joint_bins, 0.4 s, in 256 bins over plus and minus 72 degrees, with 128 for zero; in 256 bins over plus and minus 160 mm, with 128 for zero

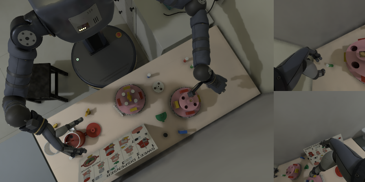R joints 38 47 3 125 65 -90 88, 517 -247 411, 30 79 -54, 87 -45 -18, 96, tips 15 -12 123, 21 106 124, 4 106 125, -13 107 122, -28 104 102. L joints 61 45 -61 85 30 -86 51, 638 373 152, -11 27 -96, -92 -39 -1, 34, tips 15 -22 124, 23 -71 126, 6 -71 126, -10 -40 66, -21 -39 59. Torso joints 635. Camera 571 -38 1201, -11 7 -99, 53 85 0

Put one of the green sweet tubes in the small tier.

128 128 128 128 128 128 128 255 128 128 128 128 128 128 128 128 128 128 128 128 128 128 128 126 129 119 125 120 140 109 90 128 128 128 128 128 128 128 128 128 128 128 128 128 128 128 128
